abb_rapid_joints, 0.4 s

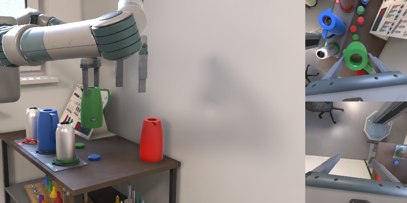R joints 107 76 -84 132 -71 104 -122, 397 -390 445, 0 0 -100, 0 100 0, 128. L joints 111 47 -119 106 100 -73 -3, 590 293 320, 0 0 -100, 84 55 0, 93. Torso joints 816. Base. Camera -244 -1421 626, 57 80 -19, 82 -58 2
T_ROB_R: MoveAbsJ [107.1,76.2,-83.7,132.0,-71.4,104.2,-121.8], vmax, fine, tool0;
T_ROB_R: g_MoveTo 128.0;
T_ROB_L: MoveAbsJ [111.3,47.3,-119.3,106.2,100.1,-73.4,-3.0], vmax, fine, tool0;
T_ROB_L: g_MoveTo 92.6;
Set_torso [816.0];
Set_base [0.0,0.0,0.0];

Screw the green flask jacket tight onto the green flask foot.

T_ROB_R: MoveAbsJ [107.0,76.3,-83.7,132.0,-71.4,104.2,-121.8], vmax, fine, tool0;
T_ROB_L: MoveAbsJ [120.1,47.0,-120.5,119.2,104.4,-73.9,56.0], vmax, fine, tool0;
T_ROB_L: g_MoveTo 82.5;
Set_base [0.0,-0.1,0.0];
